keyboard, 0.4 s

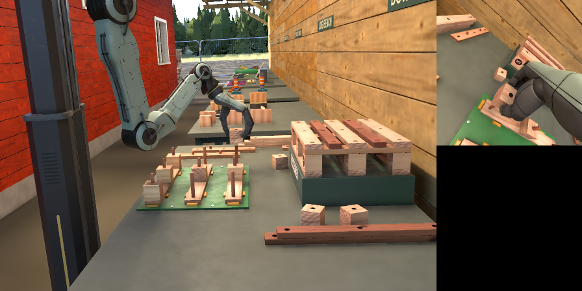R 55 302 1532, 0 100 0, 100 0 -7, 44, tips 20 25 148, 27 88 150, 5 88 150, -16 81 145. Base. Camera 459, -1 22 97, 100 5 0

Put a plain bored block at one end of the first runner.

> a3 f9 w1 k1 e1 x15
